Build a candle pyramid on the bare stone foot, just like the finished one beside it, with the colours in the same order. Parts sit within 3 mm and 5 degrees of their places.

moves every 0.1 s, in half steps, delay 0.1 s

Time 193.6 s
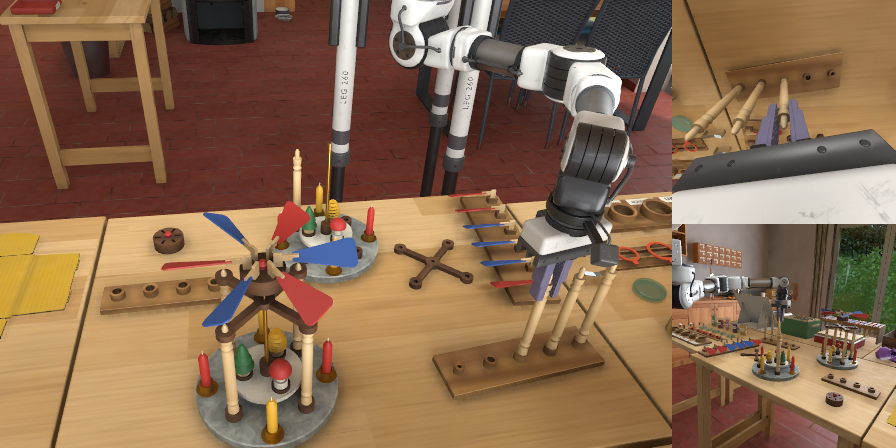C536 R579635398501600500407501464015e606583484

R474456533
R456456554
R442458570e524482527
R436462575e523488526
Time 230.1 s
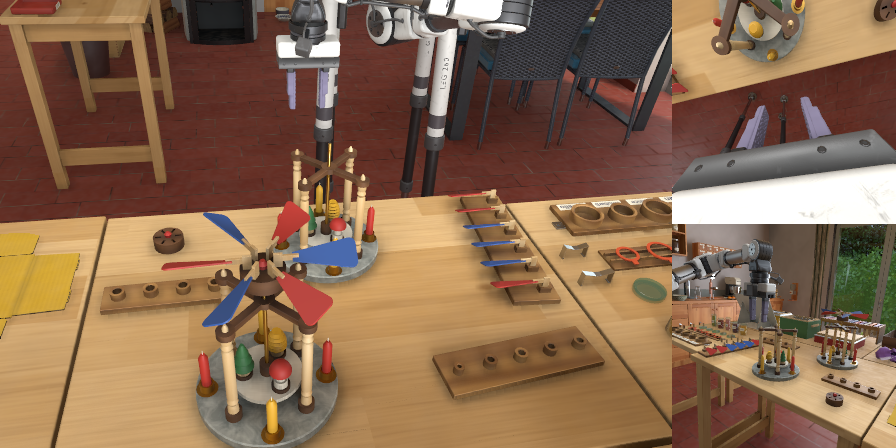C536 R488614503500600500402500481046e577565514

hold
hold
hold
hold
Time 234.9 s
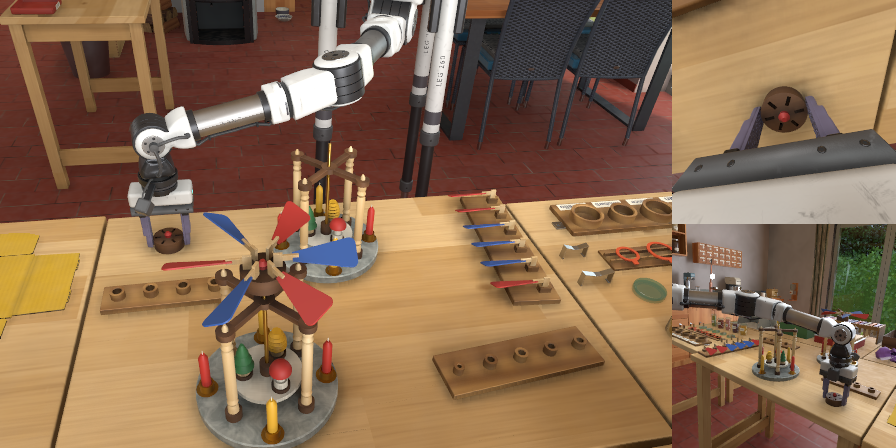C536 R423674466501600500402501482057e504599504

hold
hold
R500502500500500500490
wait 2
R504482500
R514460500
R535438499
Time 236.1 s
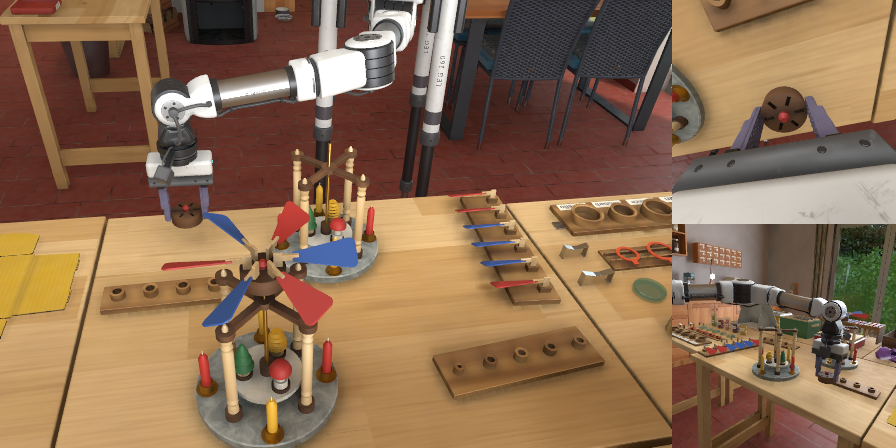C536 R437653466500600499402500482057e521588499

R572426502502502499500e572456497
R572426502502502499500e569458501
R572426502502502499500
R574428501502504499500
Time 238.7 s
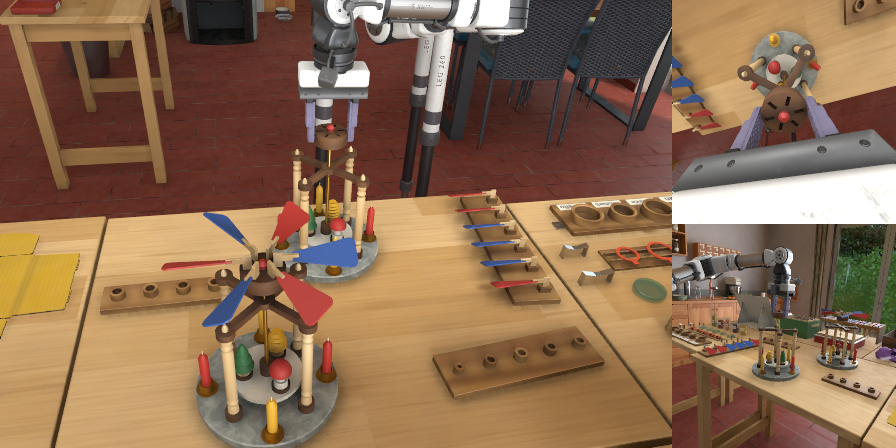C536 R500614467500600500401500487057e577567513

R500510500
R500510500
R500510500
R500510500
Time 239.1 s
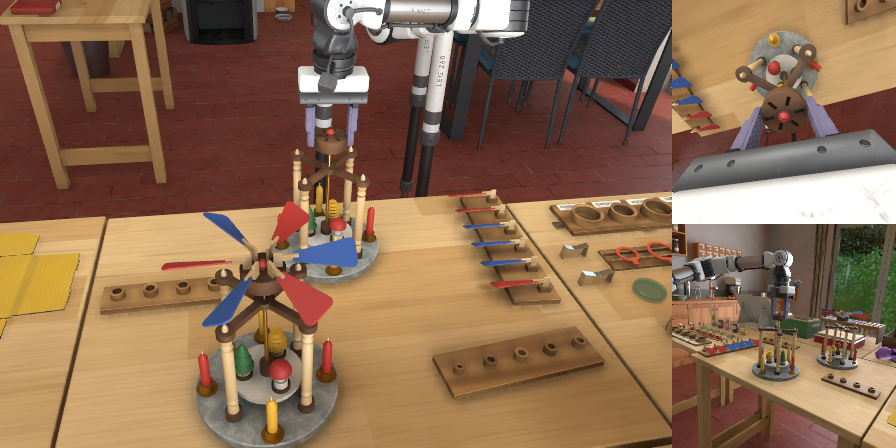C536 R500616467500600500401500487057e577568513

R500508500
R500508500
R500506500
hold
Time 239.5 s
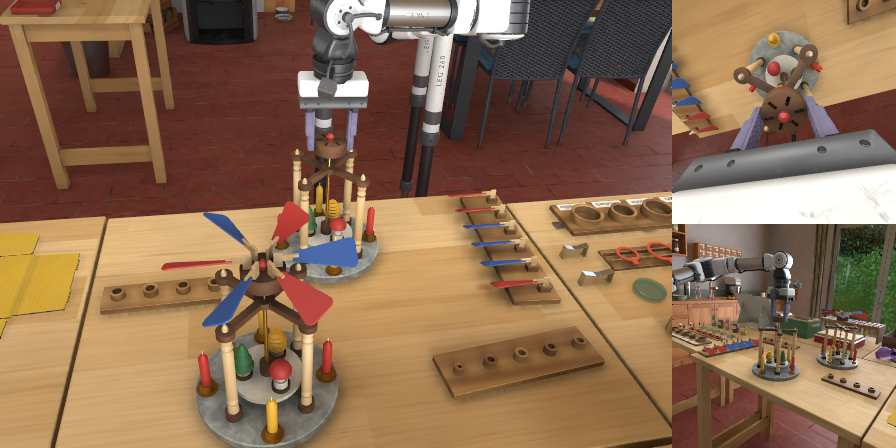C536 R500618467500600500401500487057e578569513

hold
R500500500500500500513
hold
hold
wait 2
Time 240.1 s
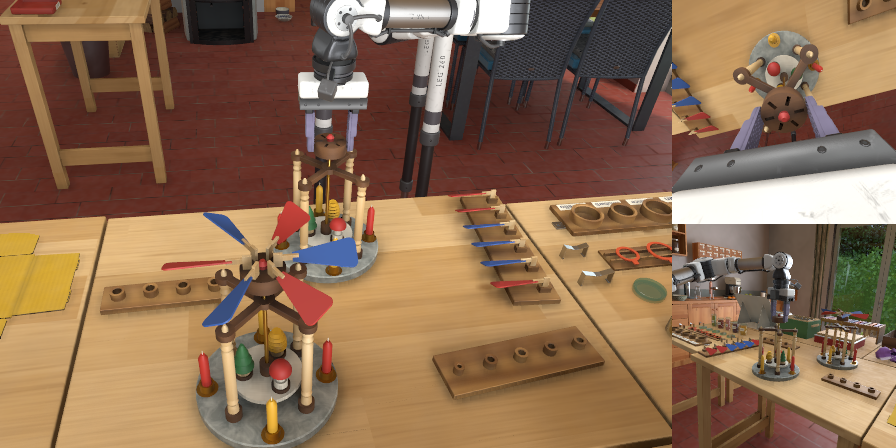C536 R500618467500600500401500487070e578569513

hold
R500492500
R500480500e497498499
R500468500
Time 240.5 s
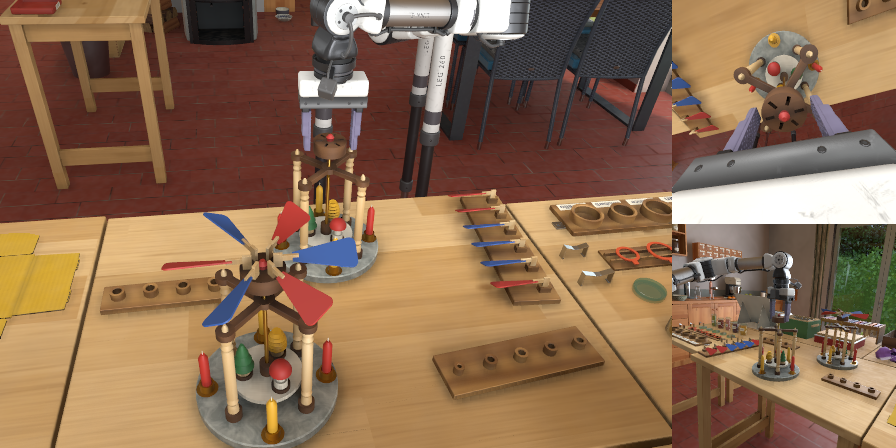C536 R500616467500600500401500487070e577568513

R500462500
R509460504500504500460
R527460509500510500460
R553470516502518499460
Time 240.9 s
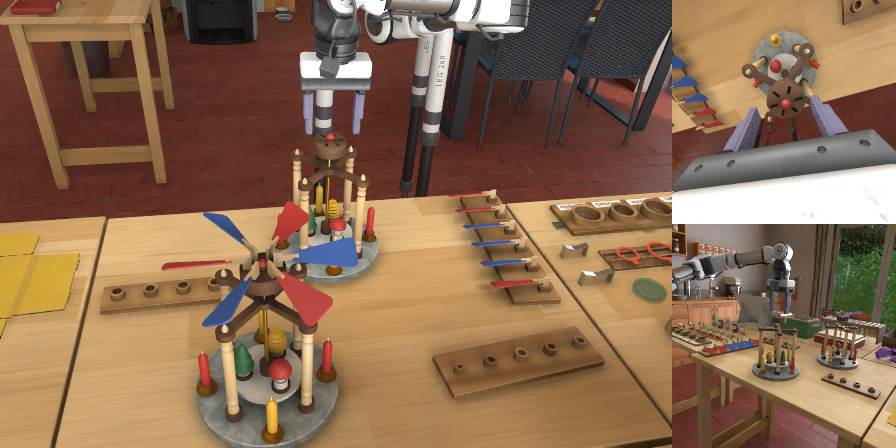C536 R502608467500600500400500491068e578565515

R580484525501526497460
R597504531501534497467
R603524532501540497500
R599538530501544497500e576524561
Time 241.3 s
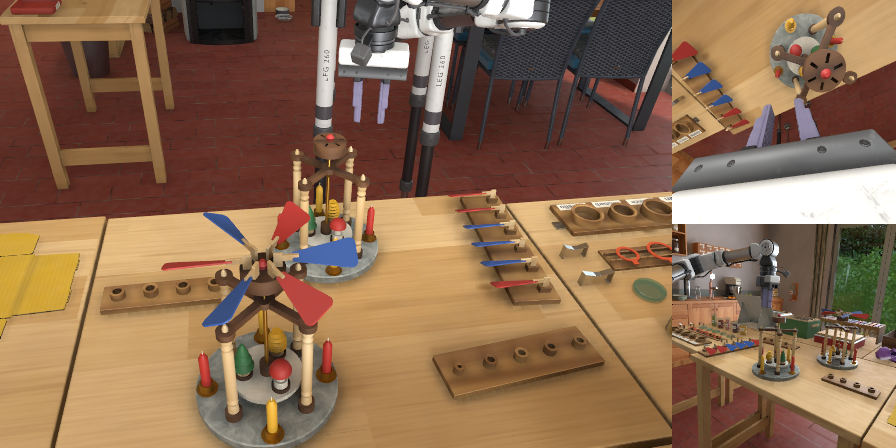C536 R522608473501600500401501515020e594568525

R595546530502546499500e570516567
R593552531503550498500e565526565
R592556530502552496500e560524569
R589560529502554496500e552516571
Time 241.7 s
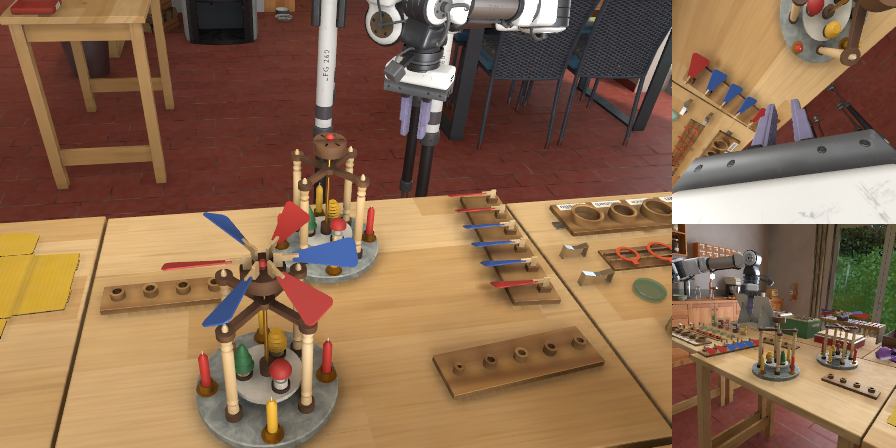C536 R542619480503600500413502550020e608573540

R589560529502554496500e548526569
R589560529503554498500e544542567
R588560527503552498500
R588562527503552498500
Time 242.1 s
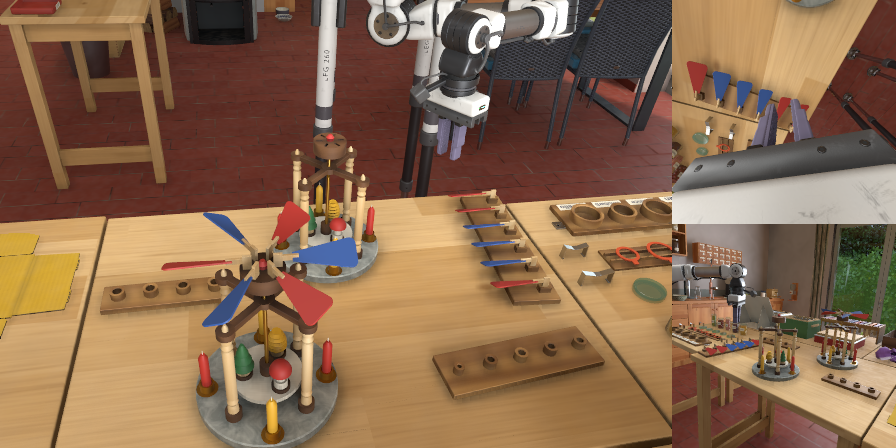C536 R562632486504600501440502580020e618581555

R588560527503550498500
R586562528503546498500
R586564528503542498500
R580564525503536498500
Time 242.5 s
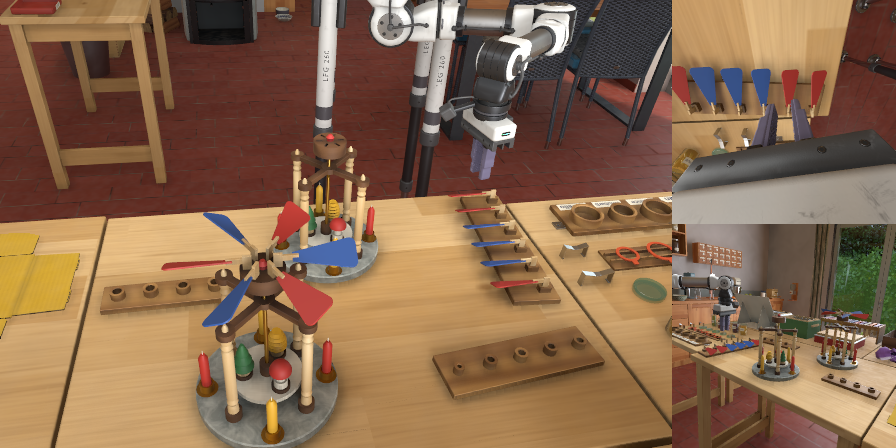C536 R581646492506600501471501596020e624590570

R570564522502530499500
R553556516502522499500
R530544510501512497500
R512528504501506497500
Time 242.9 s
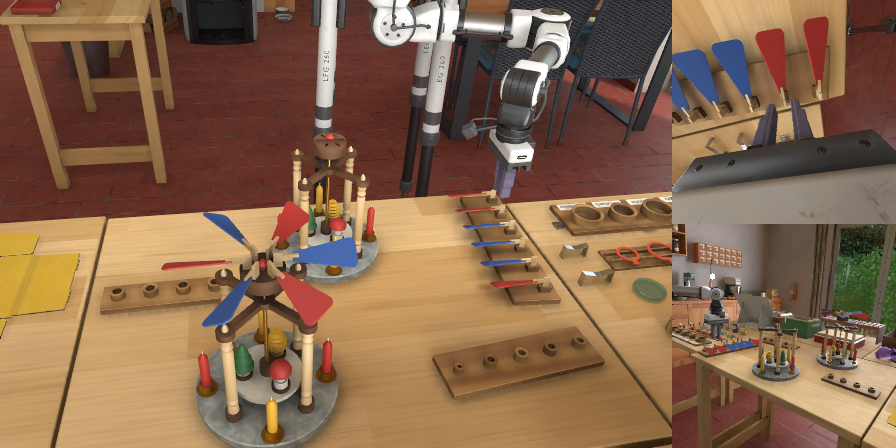C536 R592658496507600501488500599020e625595578

R504512502500502500500
hold
hold
hold
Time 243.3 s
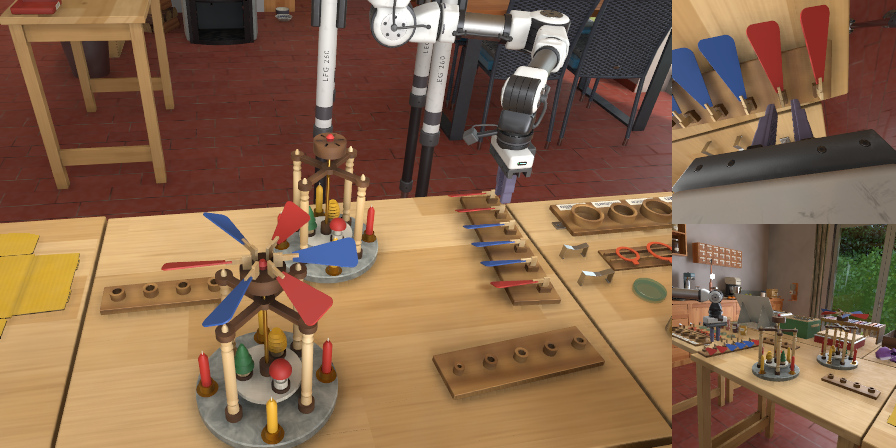C536 R593660496506600501489500599020e625596579

R498504497
R497510495
R498516494
R501518497
R502522499
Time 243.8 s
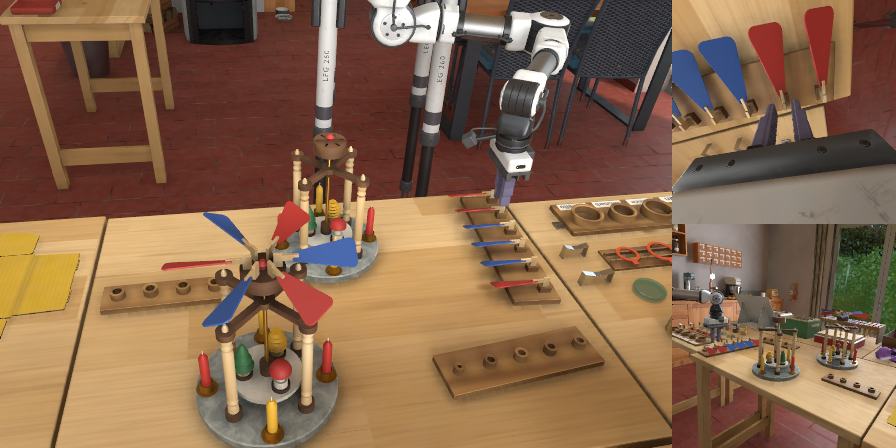C536 R592662495507600501489500599020e625597578

R503526501
R501520502
R500512500498500501480
R500508500
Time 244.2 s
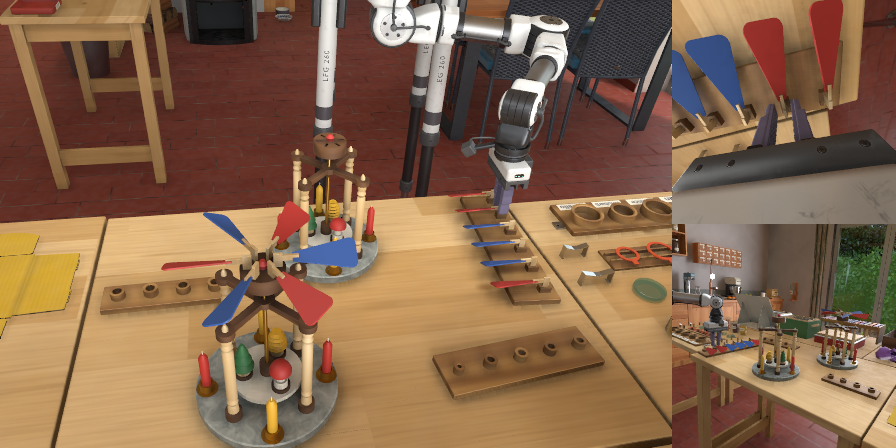C536 R593666495506600501489500599020e625599578

hold
R500502500
hold
hold
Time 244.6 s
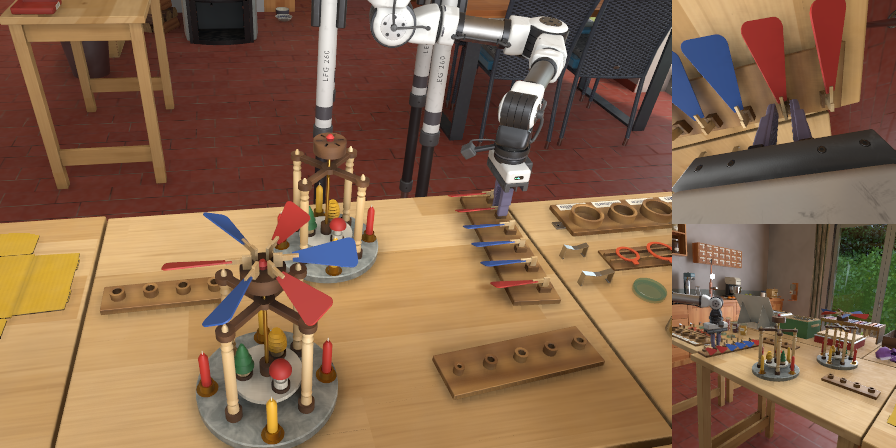C536 R593667495506600501489500599004e625600578

hold
hold
hold
R500482500
R497462499
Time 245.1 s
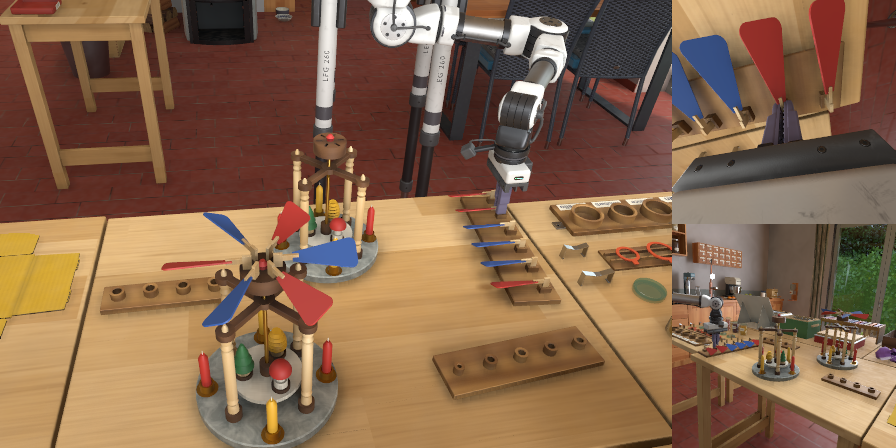C536 R593667495506600501489500599003e625599578

R481446493500490500500
R463438486500478500500e497480469
R444432479498466501500
R429432474497456502500
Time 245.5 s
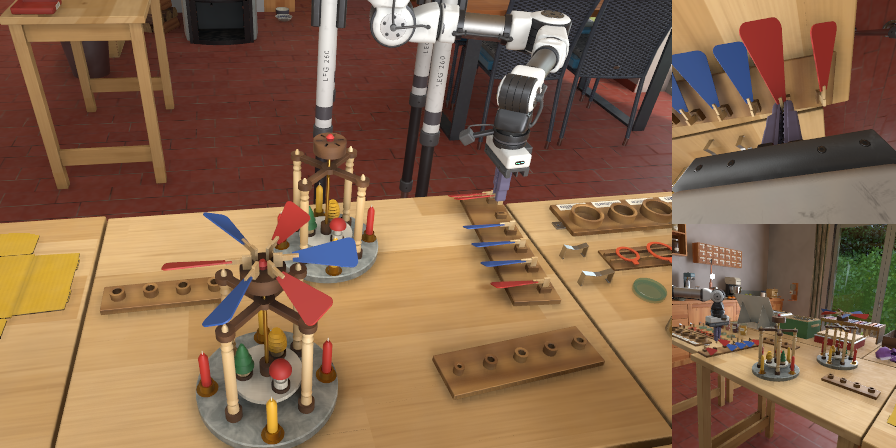C536 R587655493506600501478501597003e624594573

R423432471497446502500
R420432470498440501500
R419434468497436502500
R419436468497434502500
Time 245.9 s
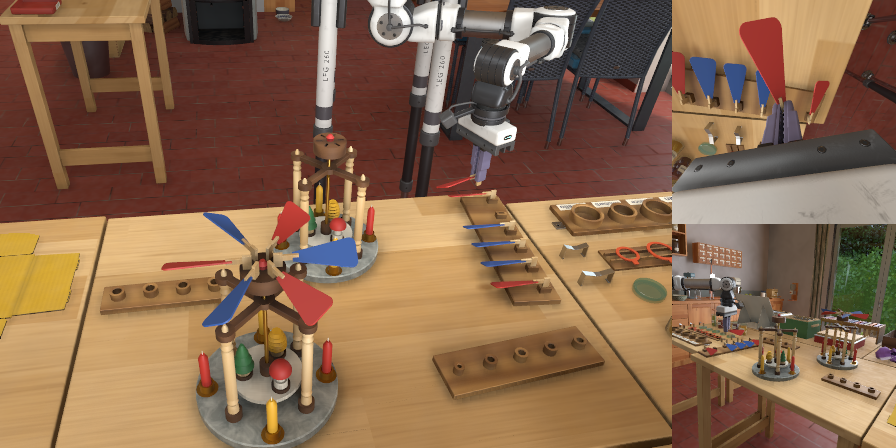C536 R570640487505600501440502580003e620585558

R420438470497430502500
R420438470497428502500
R417436470497426502500
R417436470497426502500
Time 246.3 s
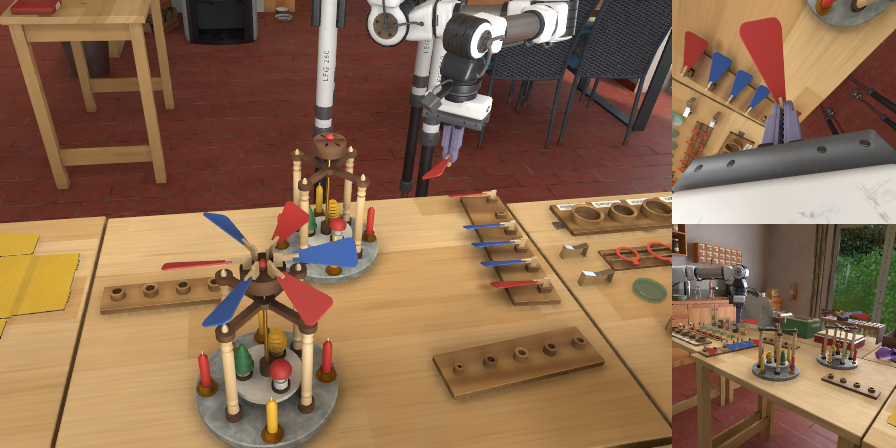C536 R553626480503600501408503539003e611575544

R417440470497428502500
R416442468498430501500
R413446467499432503500e437458445
R410452467498434504500
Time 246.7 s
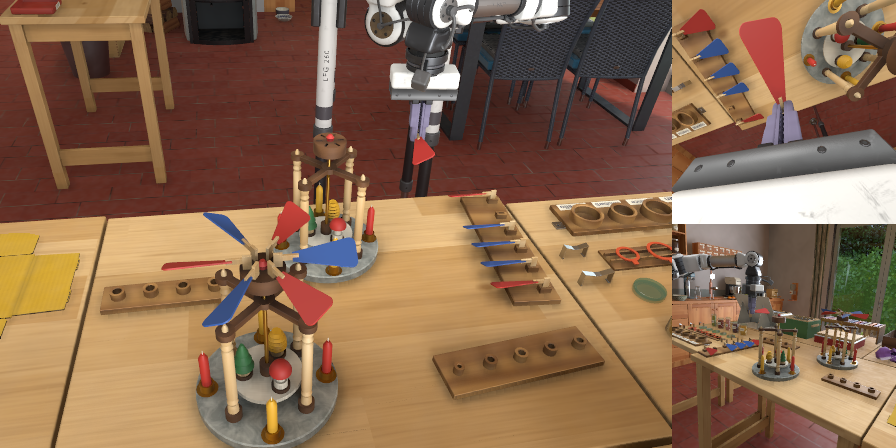C536 R534613473503600501401503486003e598563532

R407462464498440501500
R407472464498446501500
R412488466498456501500e430504445
R423502471498466501500e441524447
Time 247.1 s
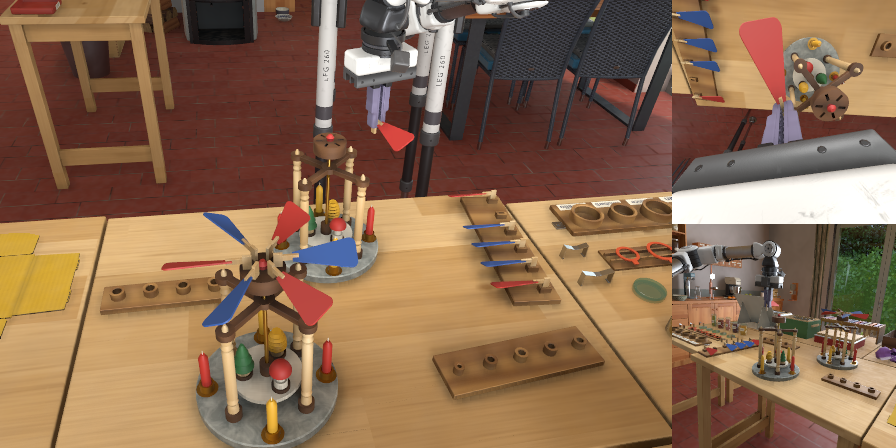C536 R514605466501600501416502446003e582559520

R446514478498478501500
R468516487498490501500
R488510496501496502500
hold
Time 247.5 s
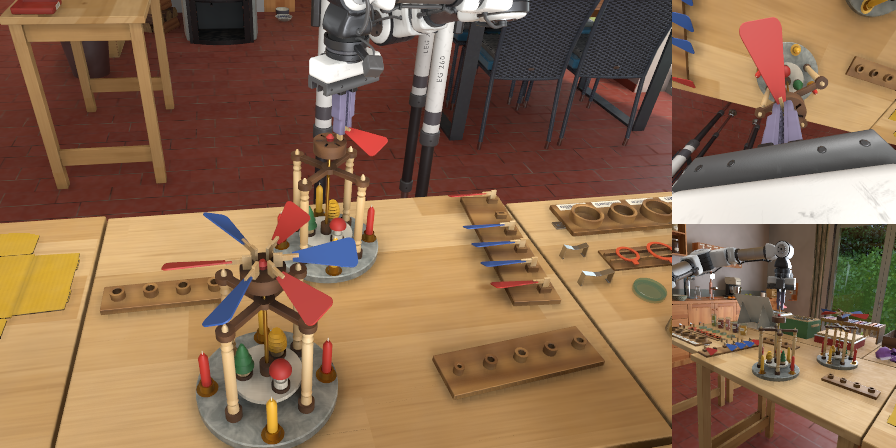C536 R504608462501600501424501435003e576561515

R500502500500500500500
hold
hold
hold
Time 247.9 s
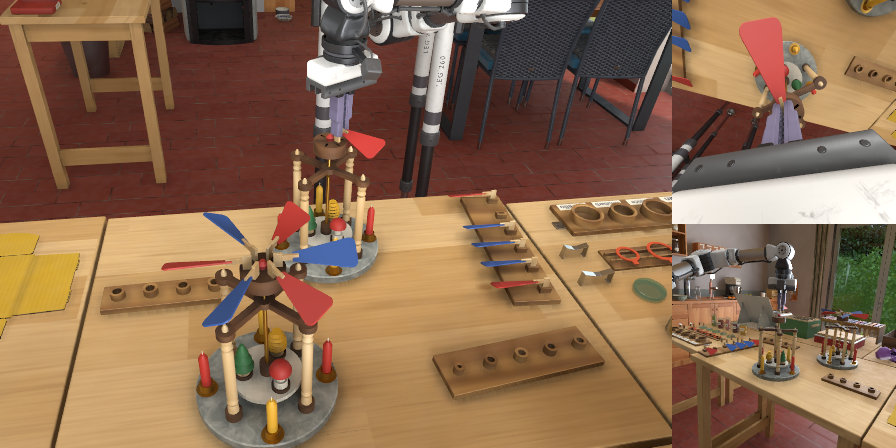C536 R504608462501600501425501434003e576561515

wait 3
R500502500
R501504502
R501506502501500502500
hold
hold
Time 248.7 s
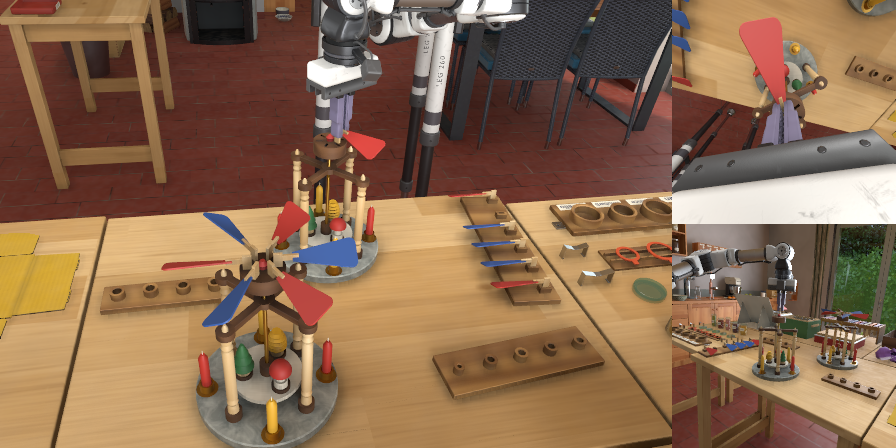C536 R504609462500600501425501434003e576562515

hold
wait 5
R500504500
R500508500
R502510499
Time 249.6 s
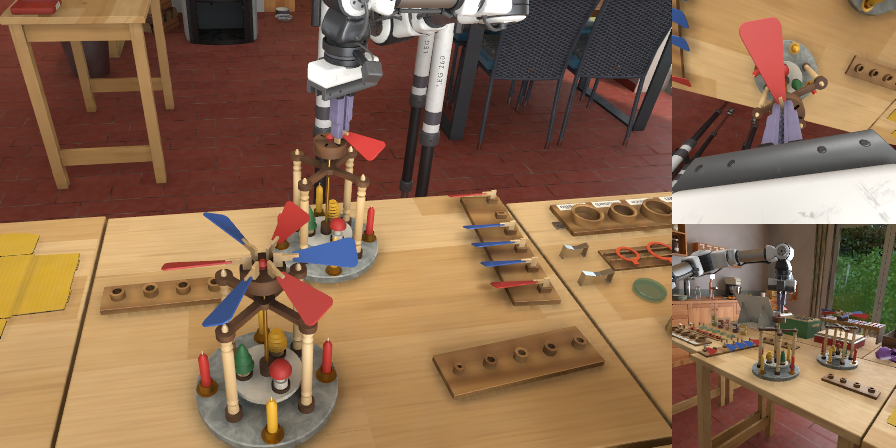C536 R504609462500600501425501434003e577562515

R502512499
R500512500
R500512500
R500508500
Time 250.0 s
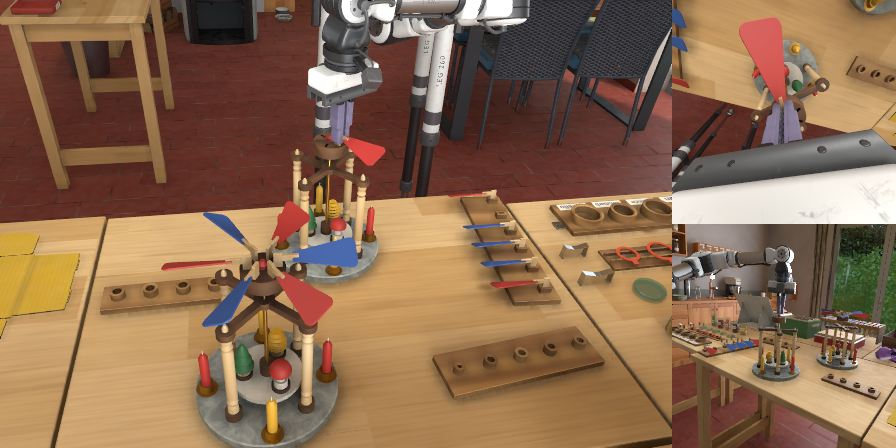C536 R504612462500600501425501434003e577563515

hold
hold
R500500500500500500510
R500500500500500500509
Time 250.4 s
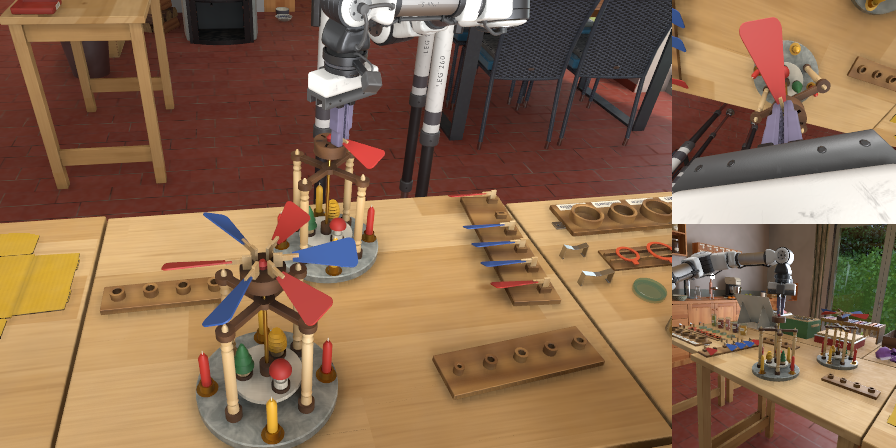C536 R504613462500600501425501434003e577563515

hold
hold
R500496500
R500478500
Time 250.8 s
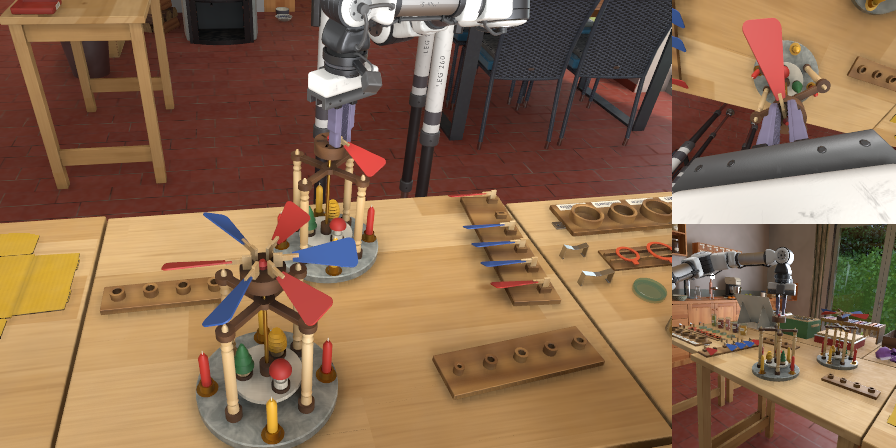C536 R504613462500600501425501434012e577563515

R503460501
R520464506500498500500
R544478510500492500508
R571492515500486500500
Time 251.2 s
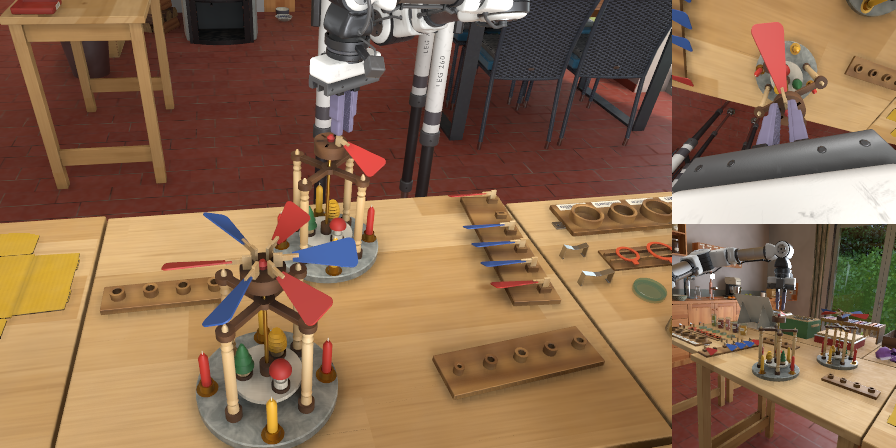C536 R507606463500600501426501433012e580560518

R590504519501482497500
R598520521501478497500
R598532521501474497500
R595544520501472497500
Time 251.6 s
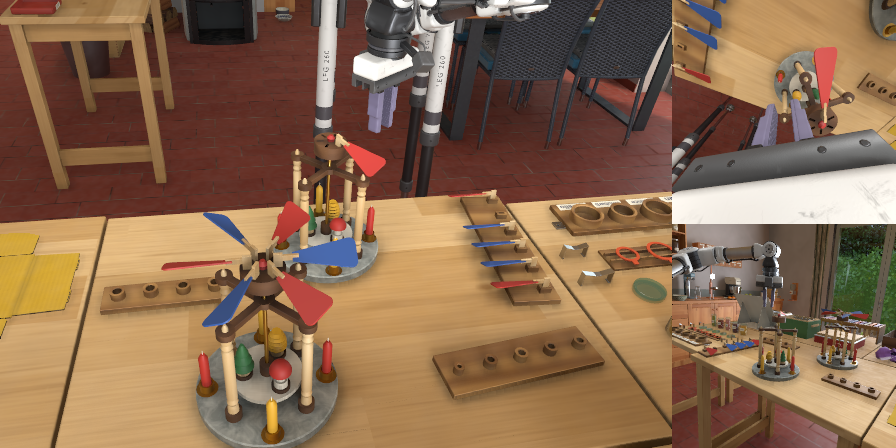C536 R526608467501600501436501423020e594560529

R590550519499470498500e558522551
R587556518499468498500e555526550
R587558518500468496500e548522550
R587560518500468496500
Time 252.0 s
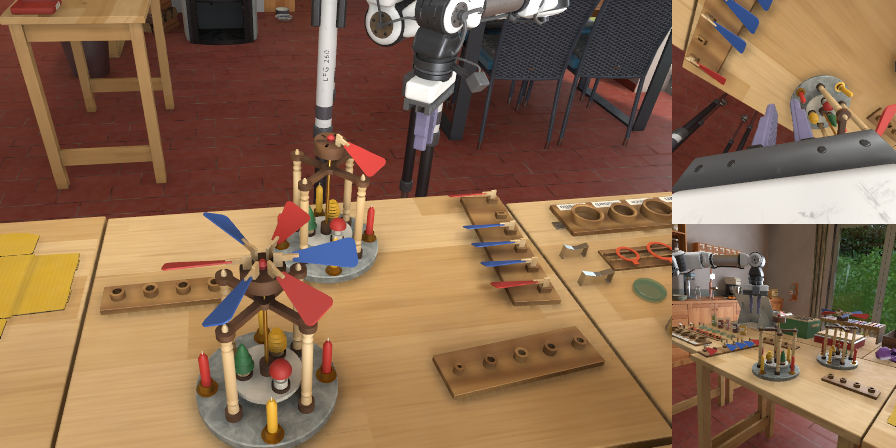C536 R546619471502600501456502410020e606565540

R586560517499466498500
R584560518499468498500
R584560518499468498500
R583562516498470497500
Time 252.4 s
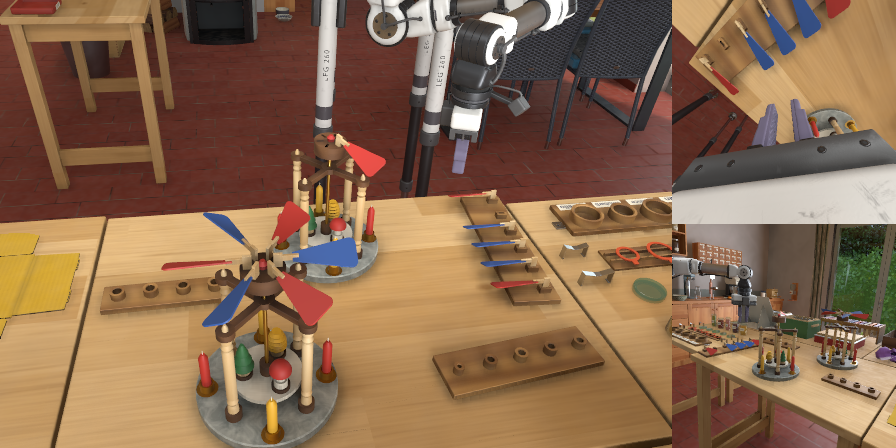C536 R565633475504600501479502402020e614570551

R583562516498470497500
R582564517499472498500
R582564517499476498500
R572564516499482498500
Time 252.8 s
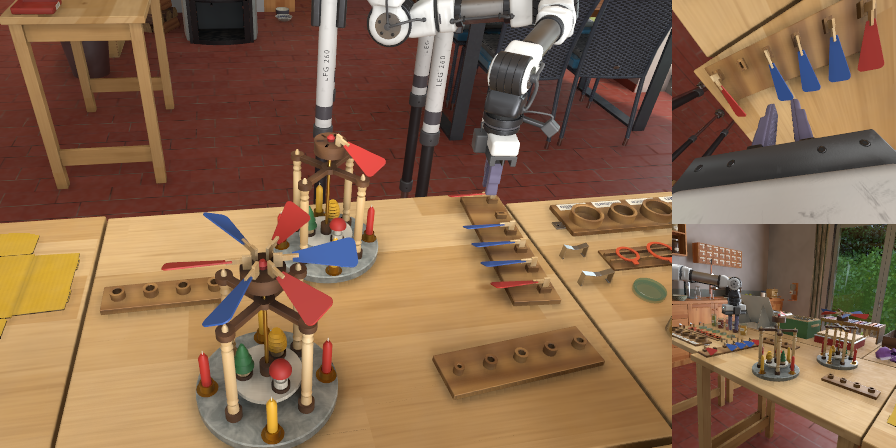C536 R583647479505600501501501400020e619576561

R558560513499484498500
R538548507499490498500
R518534503
R506518501500498500500
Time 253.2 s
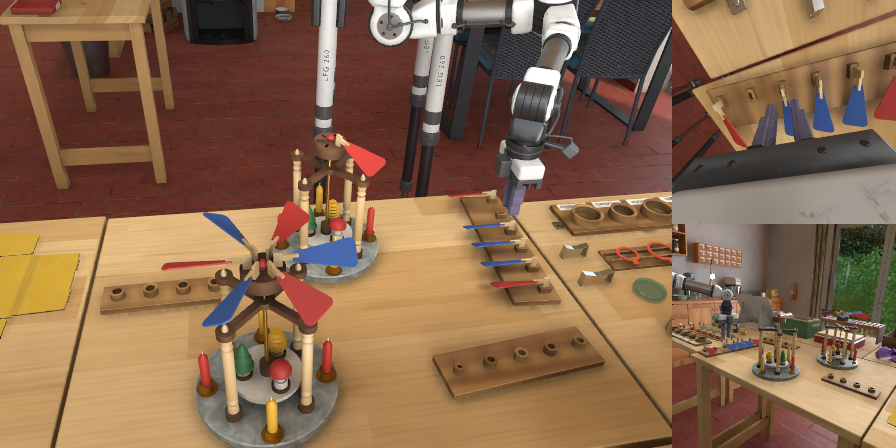C536 R593658481506600501510500401020e621581564

hold
hold
hold
R501512497
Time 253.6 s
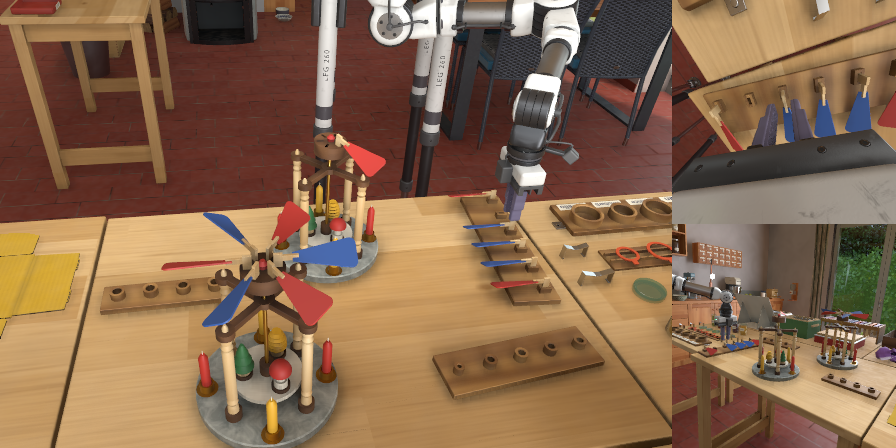C536 R594660481505600501511500401020e621581564

R501526497
R502532499
R503528501e503520501
R502520499e502516499
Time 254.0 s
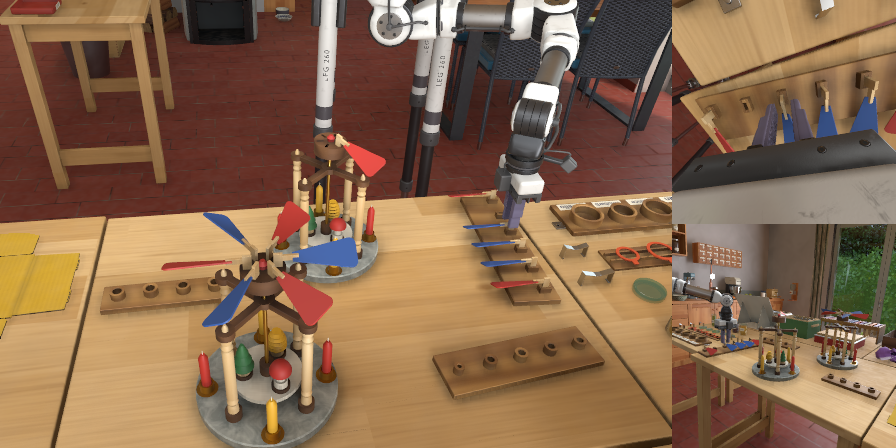C536 R594666481505600501511500401020e622585563

R500512500499500498480e500510496
R500506500
R500504500
hold
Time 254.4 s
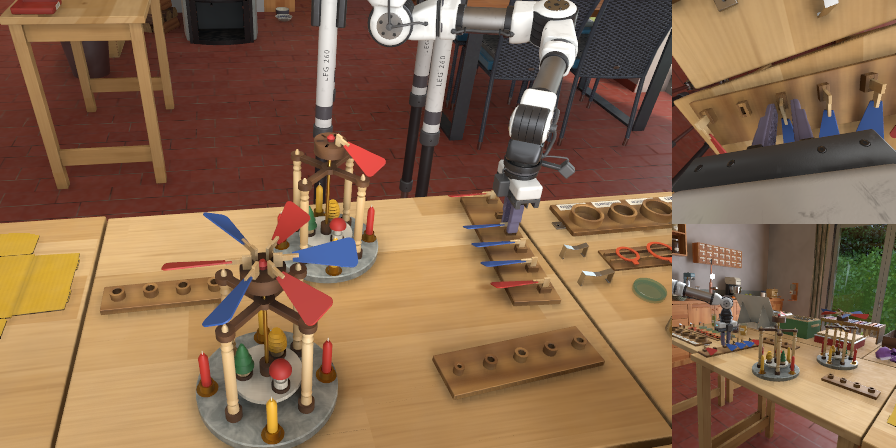C536 R594668481506600500511500401016e622586563

hold
R500500500
hold
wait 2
R500484500
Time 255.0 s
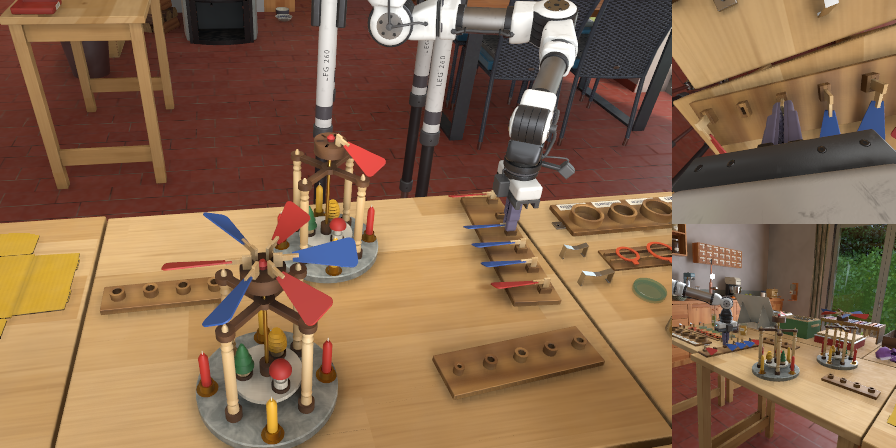C536 R594668481506600500511500401003e622586563

R497464499
R483448499501504502500
R463440497501510502500
R444434493503514501500
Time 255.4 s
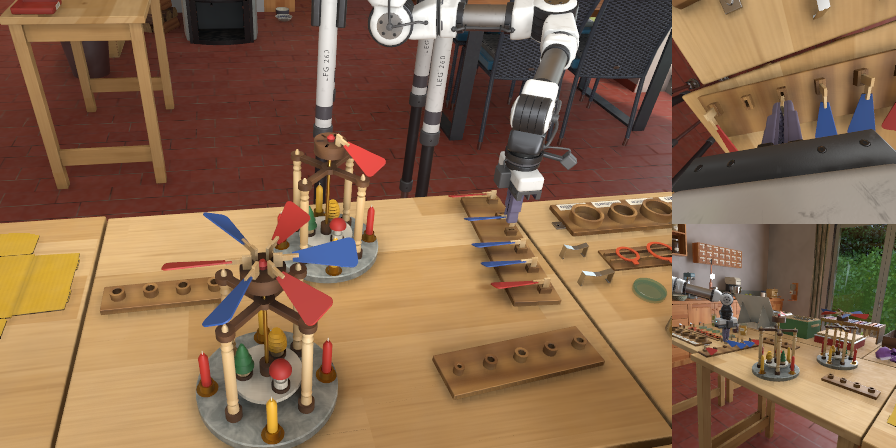C536 R592659481506600501509500400003e621581563

R431432492503518501500
R422434492502520503500
R419434492502522503500
R418436493502524503500
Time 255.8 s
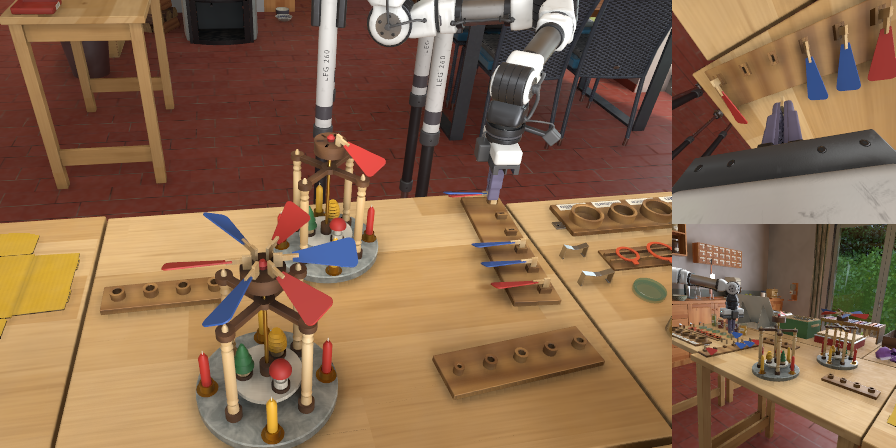C536 R576645479505600501495501400003e617573556

R418436493502526503500
R416438491502528503500
R416438491502530503500
R416438491502530503500
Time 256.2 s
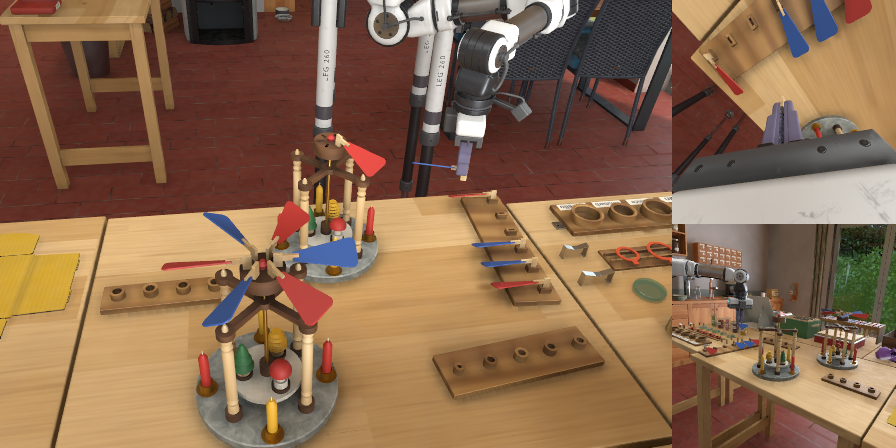C536 R558631477503600502475503403003e611567547

R416438491500528504500e467484455
R418438493500528504500
R416440491502530503500
R414442491502530503500
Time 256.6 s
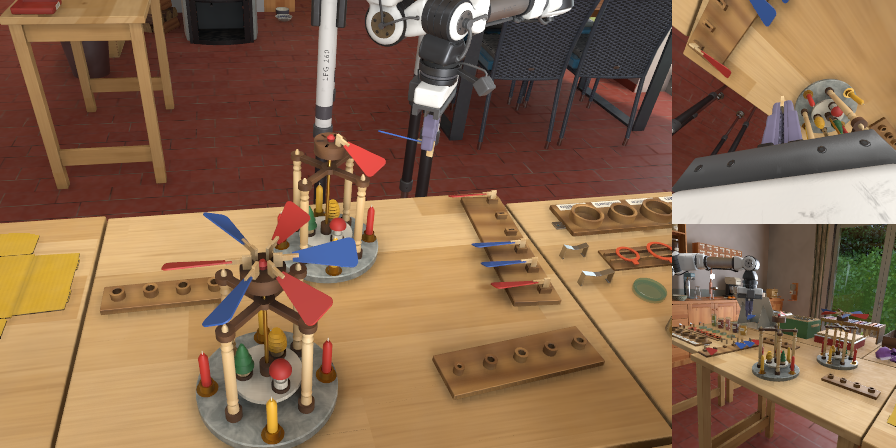C536 R540617475501600502454502411003e602563537

R412446492500528504500
R409452491500526504500
R406458490500524504500
R403470488499522503500
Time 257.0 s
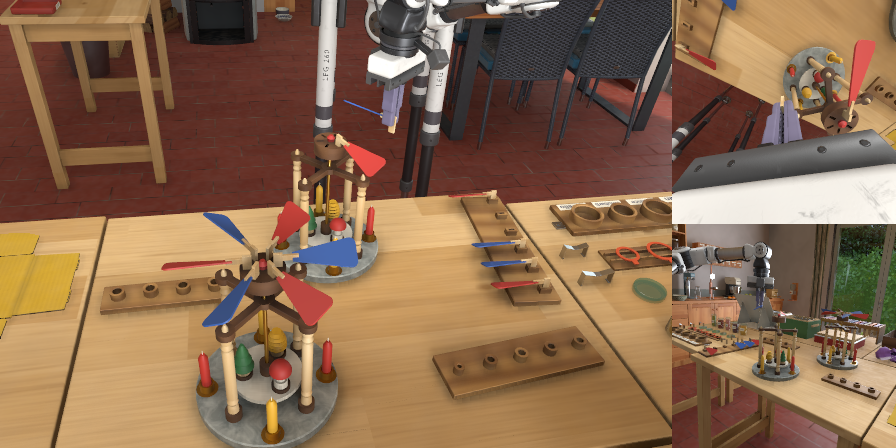C536 R521605473499600503437502423003e590558526

R401484489499520503500
R411502490499516503500e437508452
R426516492499512503500
R455526495499508503500
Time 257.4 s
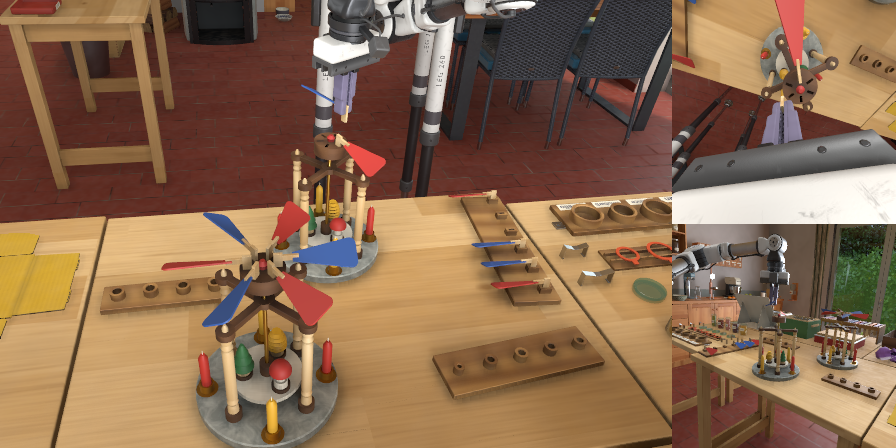C536 R501603471498600504427501432003e577559516

R480526498
R494516499
hold
R500502500
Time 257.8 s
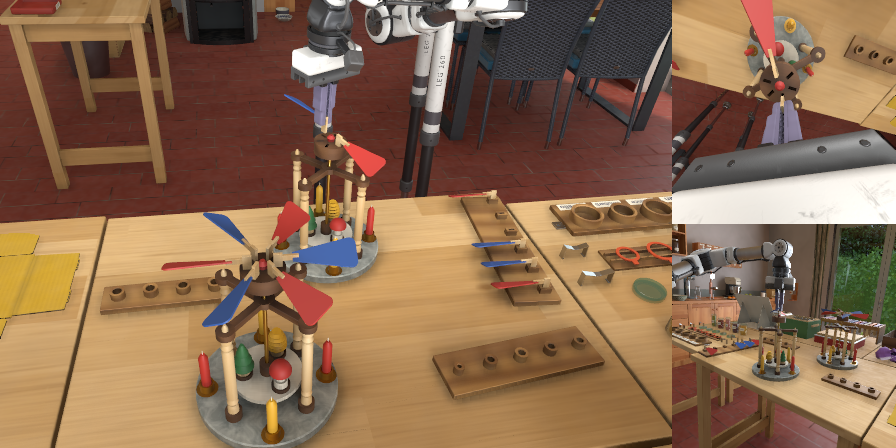C536 R496608471497600503425500434003e576561515

hold
hold
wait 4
R500502500502500499500
R502506499
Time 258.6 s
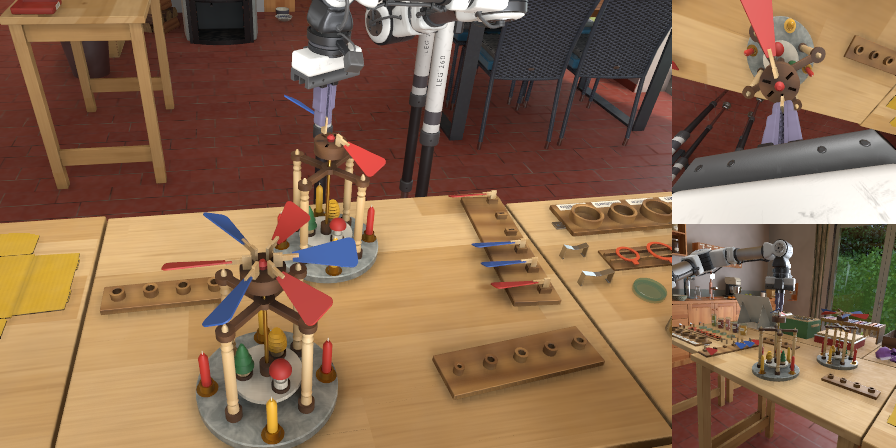C536 R496608471497600504425500434003e575561515

R502506499503500501500
R502504499503500501500
hold
hold
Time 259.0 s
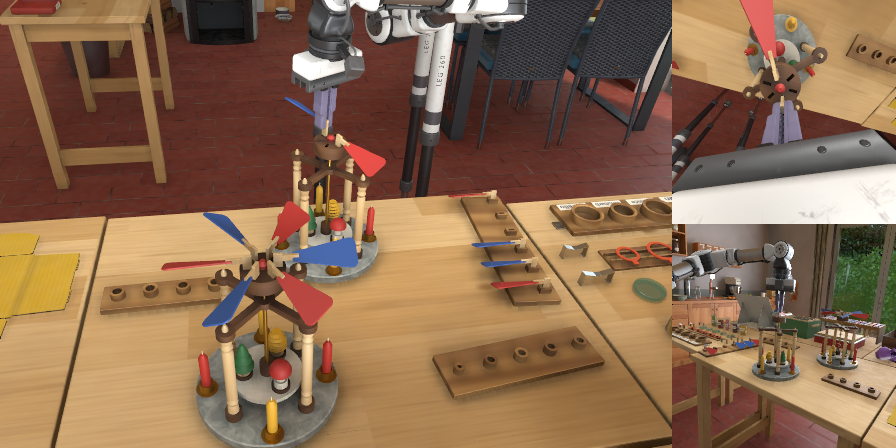C536 R497609471497600505425501434003e575561515

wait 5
R498500501501500497500
hold
hold
hold
